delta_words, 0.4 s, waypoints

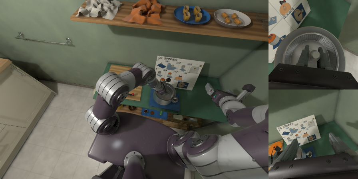R 453 476 268, 33 50 81, 92 2 -39, 94. L 277 767 408, 65 75 9, 15 -1 -99, 27. Base. Camera 924, 0 87 49, 100 0 0

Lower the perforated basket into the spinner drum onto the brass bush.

R right 0 tipaway 0 L left 1 down 6 tipaway 0 close 27 B500501500
